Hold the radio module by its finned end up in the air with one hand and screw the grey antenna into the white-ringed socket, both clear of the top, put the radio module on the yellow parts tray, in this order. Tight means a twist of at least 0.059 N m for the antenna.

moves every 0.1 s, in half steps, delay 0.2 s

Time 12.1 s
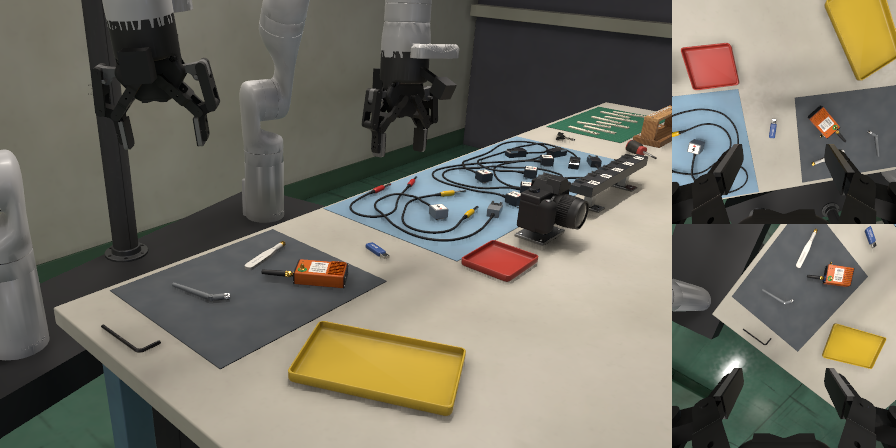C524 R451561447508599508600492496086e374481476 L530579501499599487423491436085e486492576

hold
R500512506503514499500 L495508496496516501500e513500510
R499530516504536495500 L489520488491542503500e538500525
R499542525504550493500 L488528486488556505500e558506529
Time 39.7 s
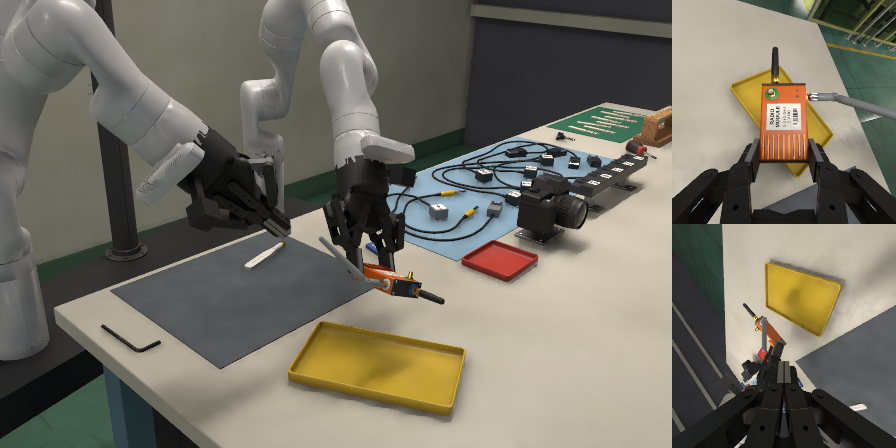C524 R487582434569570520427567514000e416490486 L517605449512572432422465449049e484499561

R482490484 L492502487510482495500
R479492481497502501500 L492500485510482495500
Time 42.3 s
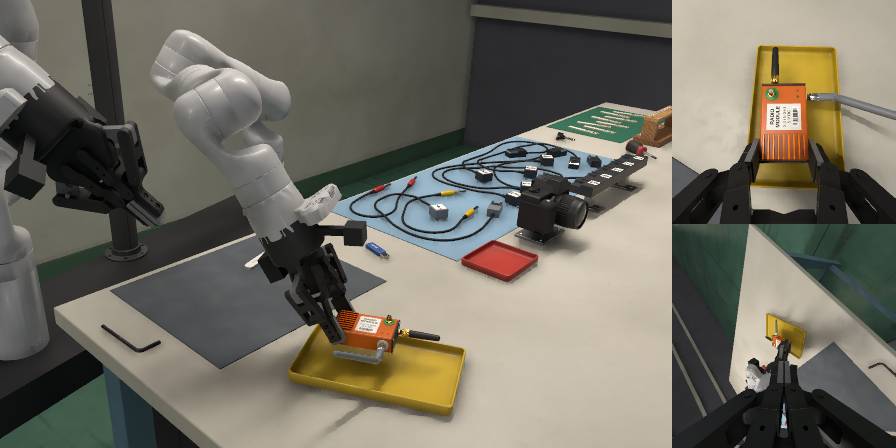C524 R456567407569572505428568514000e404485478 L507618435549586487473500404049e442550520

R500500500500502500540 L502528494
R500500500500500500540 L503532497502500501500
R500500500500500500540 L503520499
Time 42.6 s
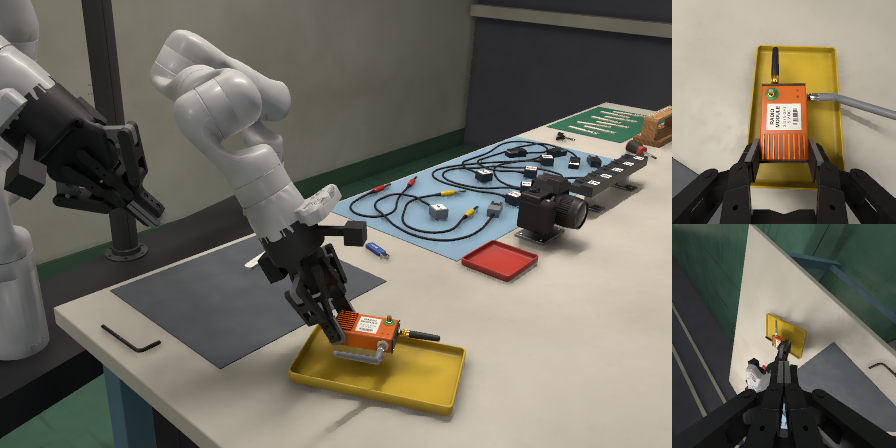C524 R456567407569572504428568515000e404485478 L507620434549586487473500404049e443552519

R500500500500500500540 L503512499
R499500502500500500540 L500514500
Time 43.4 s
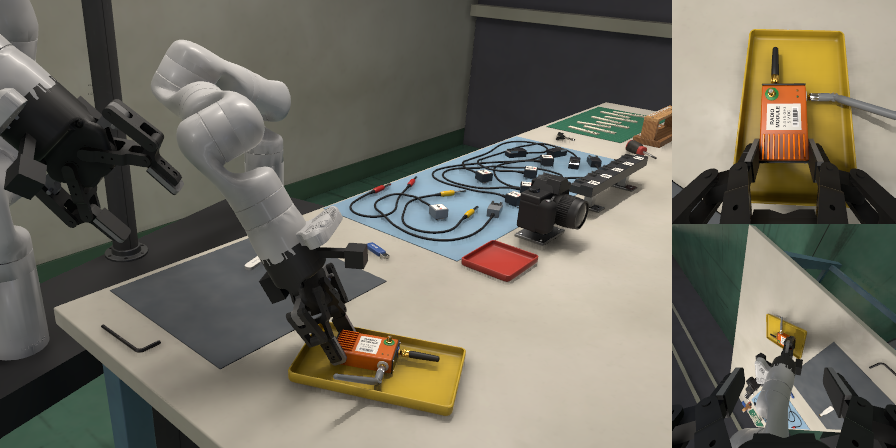C524 R456567407569572504428568515085e404485478 L508625434549586487473501404049e443554519

hold
hold
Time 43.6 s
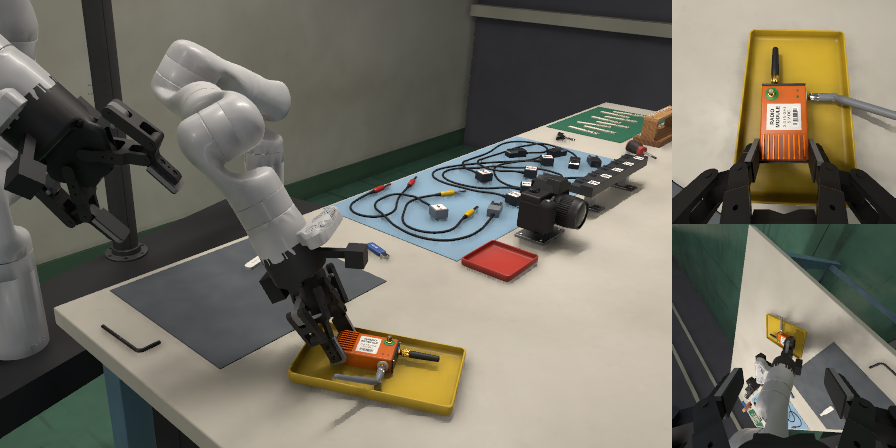C524 R456567407569572504428568515085e404485478 L508625434548587487473501404049e443554519

hold
hold
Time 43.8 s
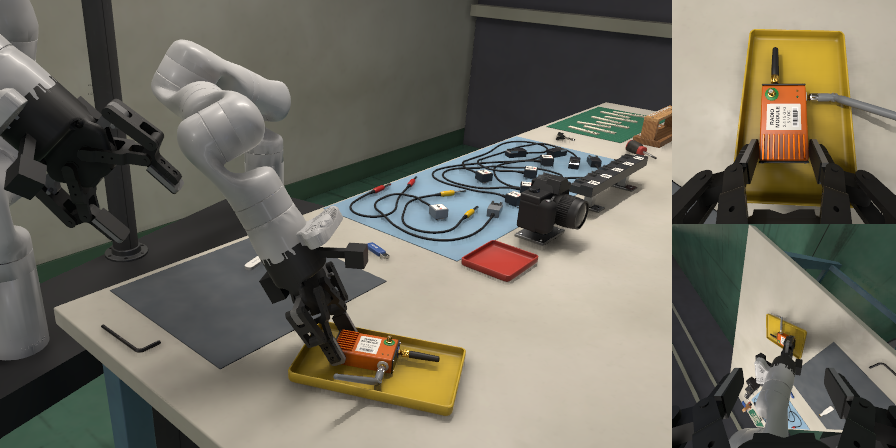C524 R456567407569572504428568515085e404485478 L508625434549586487473501404060e443554519

L500498500
L499476502
L495452503
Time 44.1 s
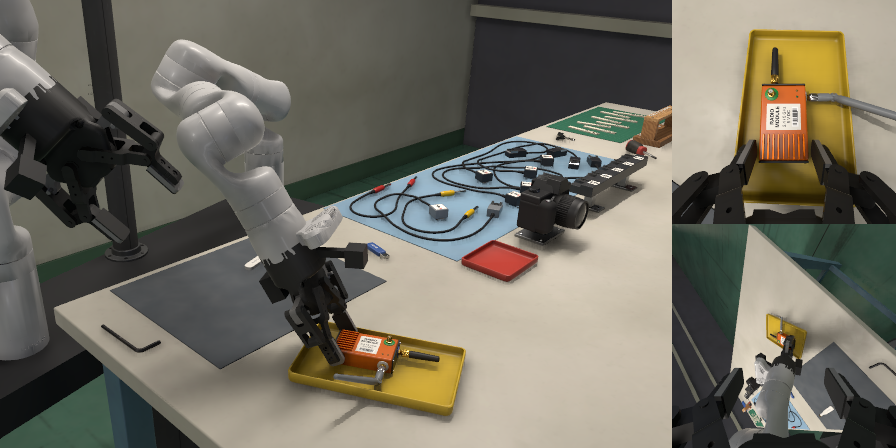C524 R456567407569572504428568515085e404485478 L507625434549586487473501404060e443554519

L490432513495504503500
L483432528492506504500
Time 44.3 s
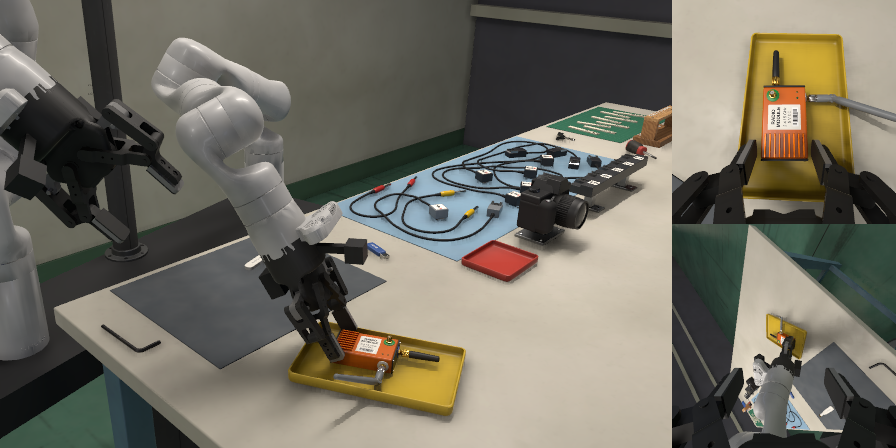C524 R456567407569572504428568515085e404485478 L507622434549586487473501404060e443553519

L479436540490506505500e447422550
L476446545489508507500e449424557
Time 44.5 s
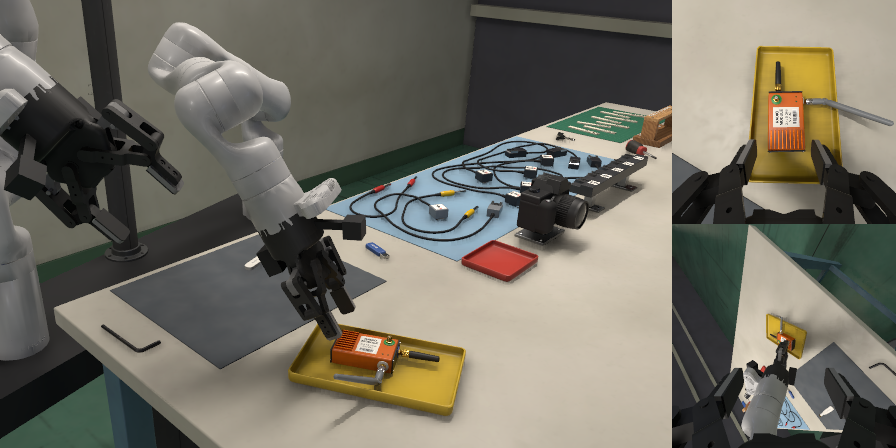C524 R456567407569572504428568515085e404485478 L506614436548587484471498404060e442548521

L478450552489510507500
L475444555487510507500
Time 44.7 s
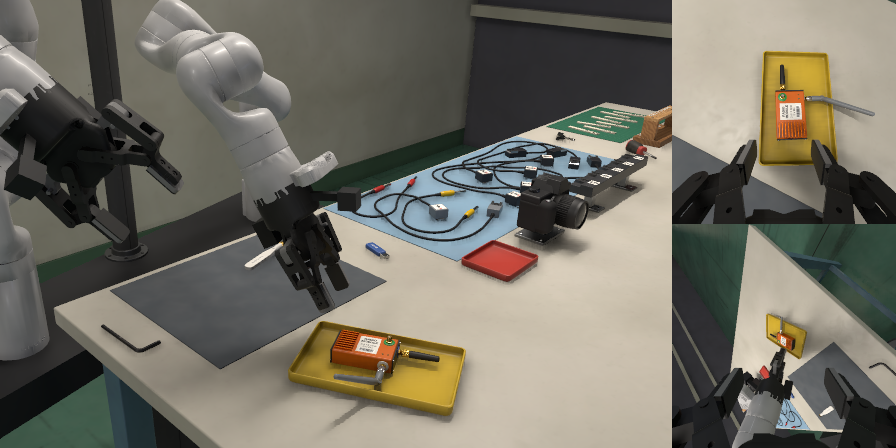C524 R456567407569572504428568515085e404485478 L503606442544587478468493406060e433535530

L476454545490508505500
L489480522
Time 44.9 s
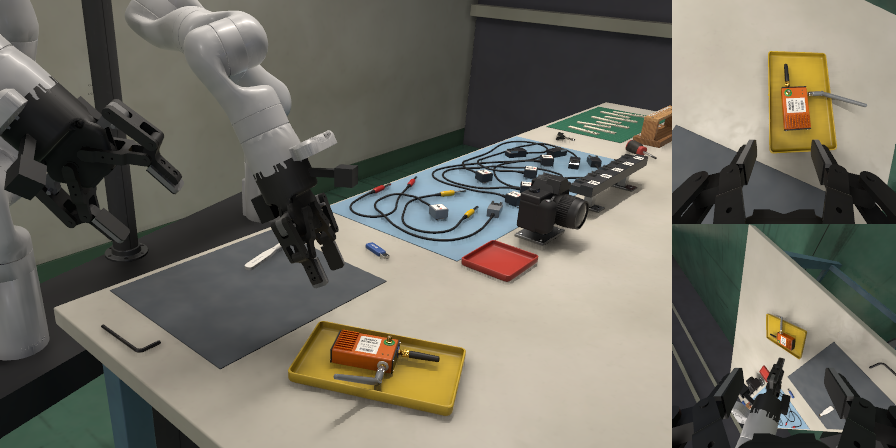C524 R456567407569572504428568515085e404485478 L500600448541587472464487408060e429525539

hold
hold
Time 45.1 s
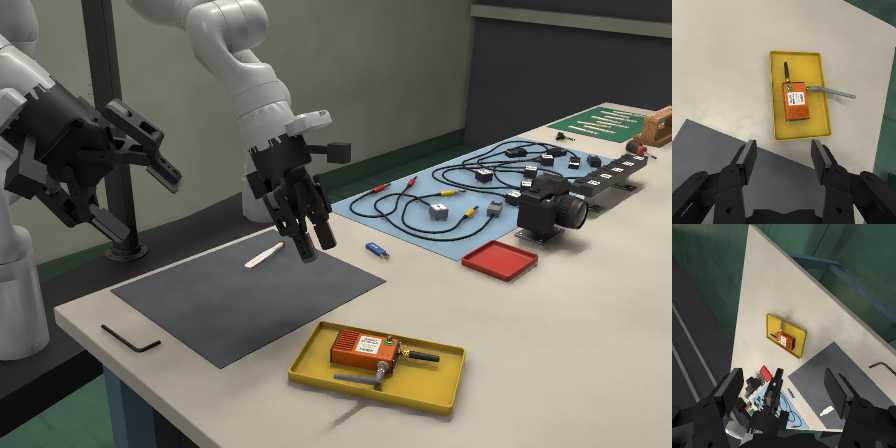C524 R456567407569572504428568515085e404485478 L499597451539587469463485409060e428521542

hold
L502500501
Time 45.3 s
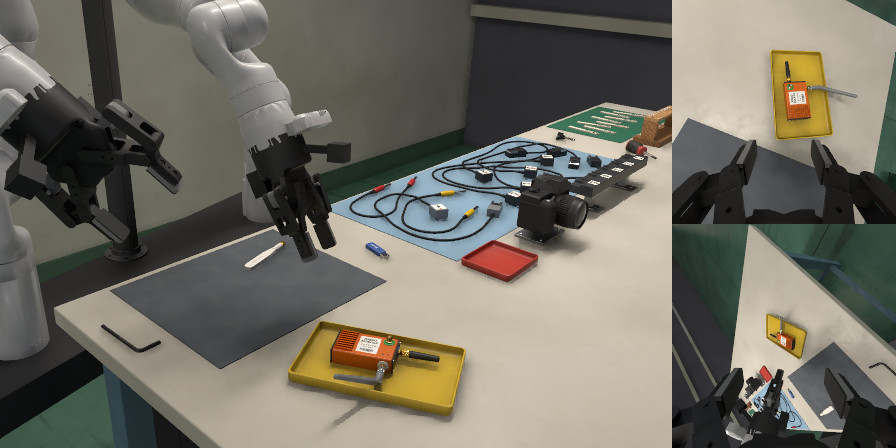C524 R456567407569572504428568515085e404485478 L499597451539587470463485408060e428521542

hold
hold
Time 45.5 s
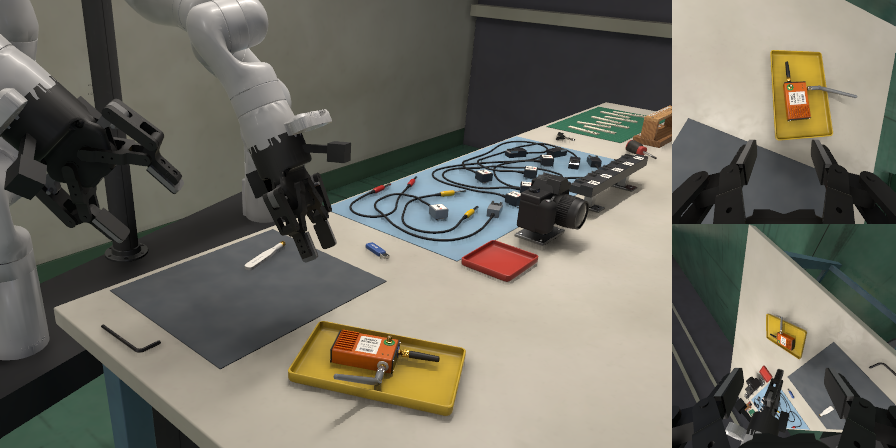C524 R456567407569572504428568515085e404485478 L499597451539587470463485408060e428521542

hold
hold
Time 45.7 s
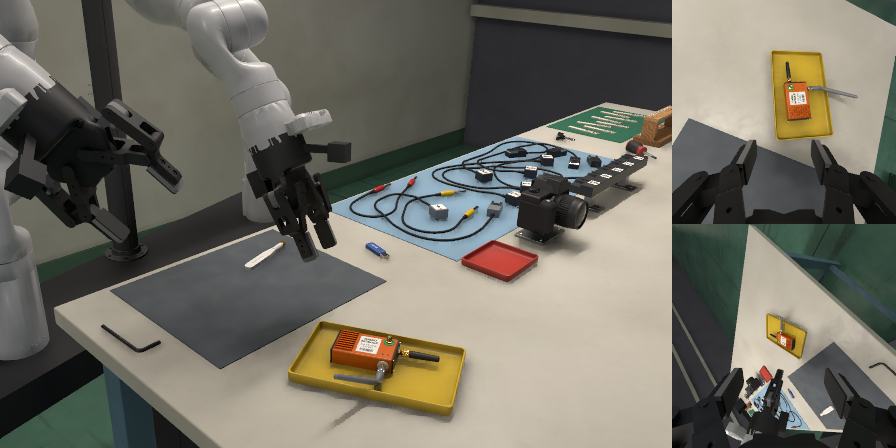C524 R456567407569572504428568515085e404485478 L499597451540587470463485408060e428521542

hold
hold
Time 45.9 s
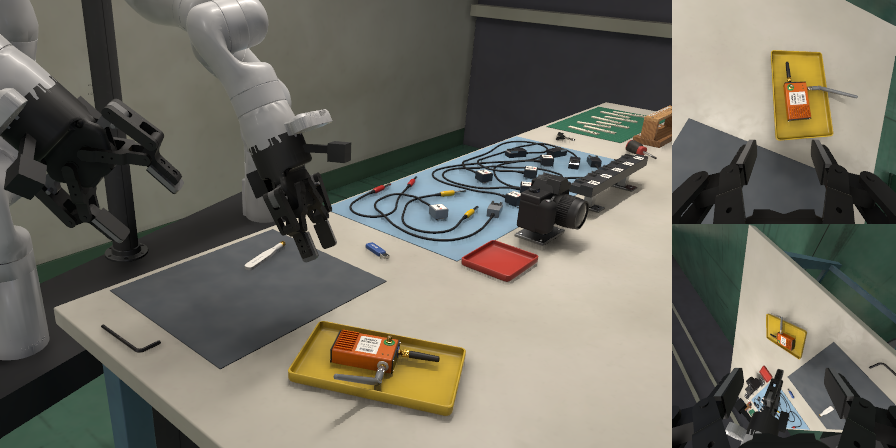C524 R456567407569572504428568515085e404485478 L499597451540587470463485408060e428521542

hold
hold
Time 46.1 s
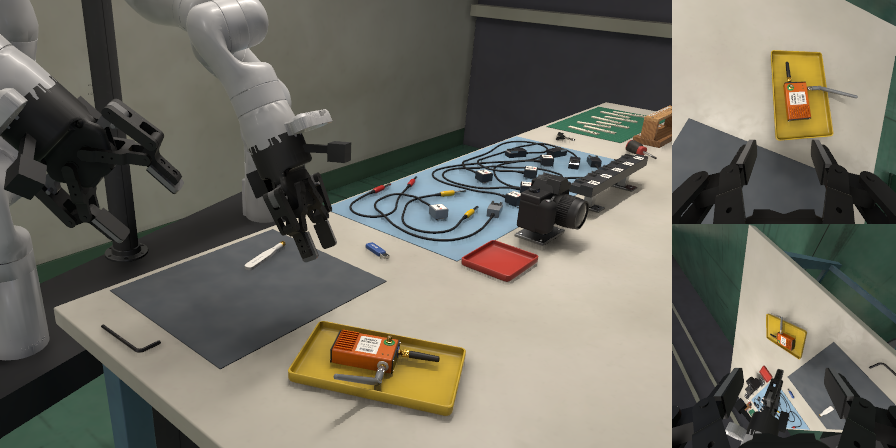C524 R456567407569572504428568515085e404485478 L499597451540587470463485408060e428521542

done
